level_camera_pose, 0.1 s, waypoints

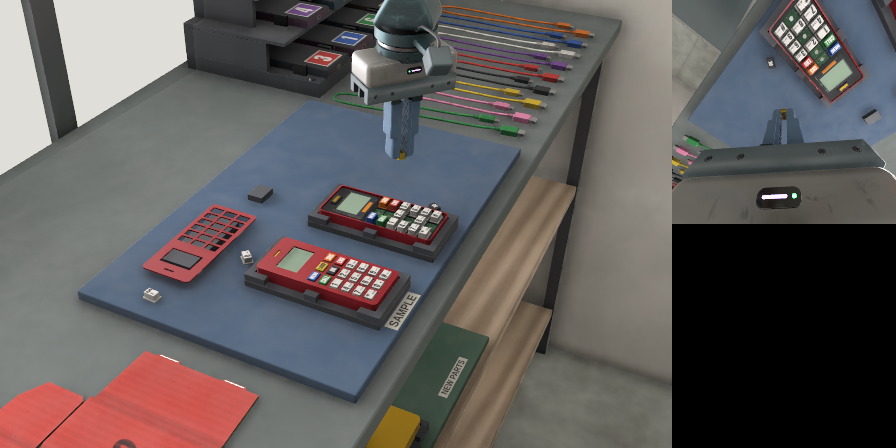R 77 487 873, 0 100 0, -92 0 -40, 7. Camera 556, 0 57 82, 100 0 0
R519622468500600500408500460007

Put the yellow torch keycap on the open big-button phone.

R513623450500600500404500529004
